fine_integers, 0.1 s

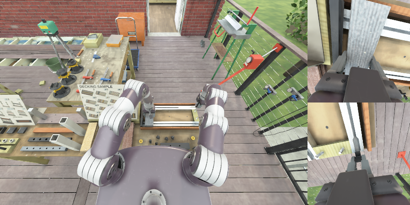R 565 -405 70, 0 0 -100, 100 0 0, 19. L 474 36 59, 0 0 -100, 0 -100 0, 68. Base. Head 0 55. Camera 18 -3 903, 57 0 -82, 0 -100 0
56500,-40508,6997,22179,22157,0,1878,47433,3572,5853,31405,-4,1,6790,0,0,0,-3,9583

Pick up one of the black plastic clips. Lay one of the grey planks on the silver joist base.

56471,-40466,6568,22162,22144,7,0,47392,3582,5180,31414,132,128,8290,-10,-3,0,-13,9584
